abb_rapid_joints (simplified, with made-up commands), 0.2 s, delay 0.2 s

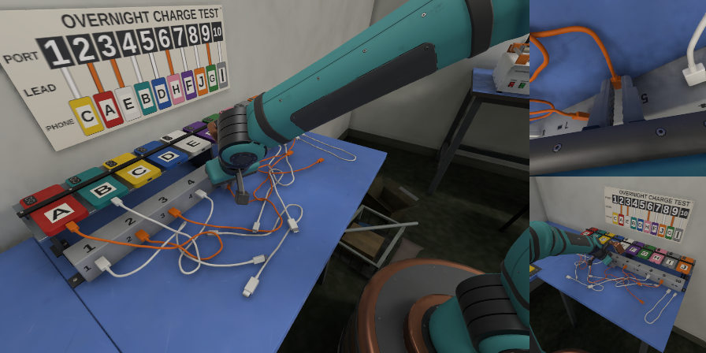R joints 16 2 122 -39 36 70, 651 -251 26, 29 -47 -84, 85 53 0, 11. Camera 526 227 403, 4 -80 -59, -100 -4 -2
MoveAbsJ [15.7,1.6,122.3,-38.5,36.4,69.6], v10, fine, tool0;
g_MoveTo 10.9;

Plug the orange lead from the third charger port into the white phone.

MoveAbsJ [19.7,-2.4,117.1,-20.1,35.4,34.2], v400, fine, tool0;
g_MoveTo 0.0;
